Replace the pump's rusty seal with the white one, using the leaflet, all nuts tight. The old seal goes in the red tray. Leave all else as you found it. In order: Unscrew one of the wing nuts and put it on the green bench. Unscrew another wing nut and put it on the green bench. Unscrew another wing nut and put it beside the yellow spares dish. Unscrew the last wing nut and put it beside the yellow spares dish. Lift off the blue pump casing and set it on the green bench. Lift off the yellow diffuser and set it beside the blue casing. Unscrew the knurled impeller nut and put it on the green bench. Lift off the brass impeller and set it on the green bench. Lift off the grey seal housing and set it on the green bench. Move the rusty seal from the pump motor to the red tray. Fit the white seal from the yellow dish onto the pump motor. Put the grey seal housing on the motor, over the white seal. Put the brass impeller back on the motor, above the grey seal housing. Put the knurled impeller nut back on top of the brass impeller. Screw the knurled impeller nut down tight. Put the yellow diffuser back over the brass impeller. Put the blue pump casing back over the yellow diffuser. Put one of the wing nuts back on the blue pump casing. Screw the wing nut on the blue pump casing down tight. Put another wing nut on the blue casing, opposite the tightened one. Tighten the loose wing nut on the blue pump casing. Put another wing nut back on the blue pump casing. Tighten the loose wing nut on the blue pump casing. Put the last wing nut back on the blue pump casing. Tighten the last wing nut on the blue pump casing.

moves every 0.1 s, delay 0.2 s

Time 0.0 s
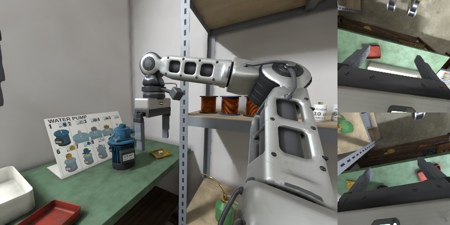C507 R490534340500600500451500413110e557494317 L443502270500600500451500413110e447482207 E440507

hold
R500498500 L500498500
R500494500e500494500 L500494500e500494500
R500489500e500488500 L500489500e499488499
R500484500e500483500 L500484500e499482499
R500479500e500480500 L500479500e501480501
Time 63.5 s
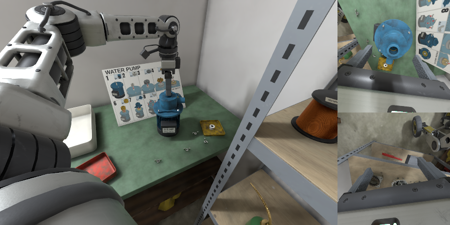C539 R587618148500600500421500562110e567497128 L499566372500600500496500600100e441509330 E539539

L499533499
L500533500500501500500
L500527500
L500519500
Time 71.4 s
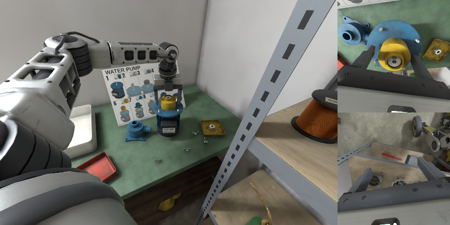C539 R587618148500600500421500562110e567497128 L499585372500600500599500510088e439522332 E539539

L500500500500500500460
L500500500500500500460
L500500500500500500490
L500500500500500500490
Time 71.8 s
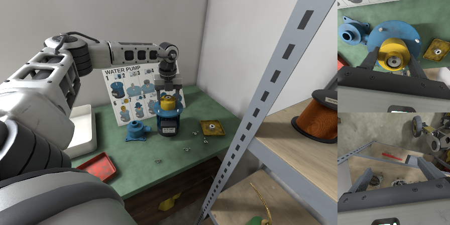C539 R587618148500600500421500562110e567497128 L499585372500600500599500510067e439522333 E539539

L501500500500500500490
hold
L500500500
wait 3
L500487500e500492499
L500474500
L501465500
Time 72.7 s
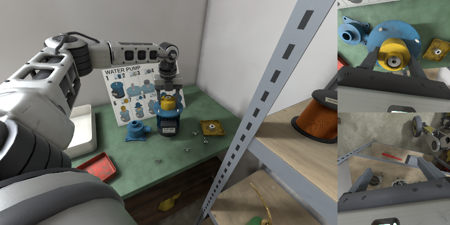C539 R587618148500600500421500562110e567497128 L499585372500600500599500510067e439522332 E539539

L499465499
L491469497500504500500
L480478494500509500500
L464494489499514500500
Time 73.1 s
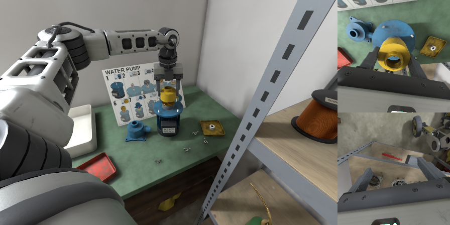C539 R587618148500600500421500562110e567497128 L499572372500600500599500510067e439517332 E539539

L452510485499516500500
L448521483500517500500
L450527483500518500500
L451531484500518500500
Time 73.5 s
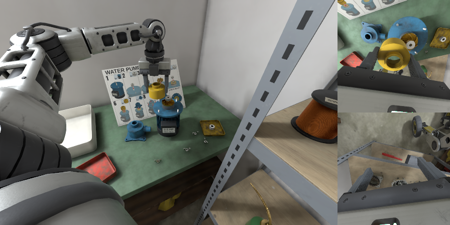C539 R587618148500600500421500562110e567497128 L485569367500600500600500492067e425519327 E539539

L452533484500518501500
L454535484500518501500
L456537485499518500500
L457538486499518500500
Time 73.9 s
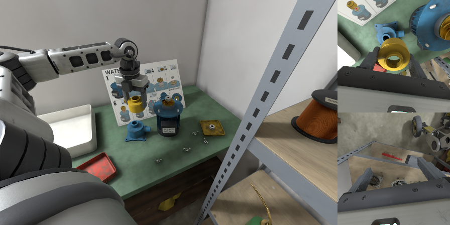C539 R587618148500600500421500562110e567497128 L464582360500600500594500465067e407528314 E539539

L458540487500518500500e479512469
L461543487501518500500e483512472
L465545488500518500500e488509478
L473544491500516500500
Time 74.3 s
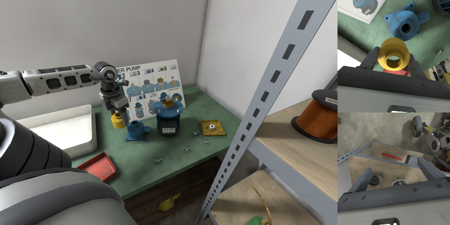C539 R587618148500600500421500562110e567497128 L445598353500600500581500441067e397533301 E539539

L483540495500513500500
L491530498500508500500
L497519500e503494507
L500509499e503495506
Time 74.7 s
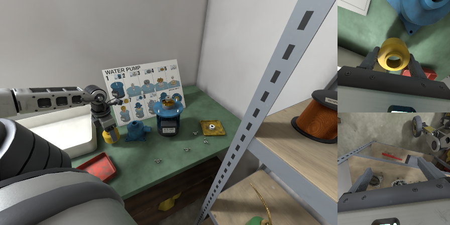C539 R587618148500600500421500562110e567497128 L433617349500600499565500424067e394535295 E539539

L501502500500500500521
L501500500500500500500
hold
L500500500
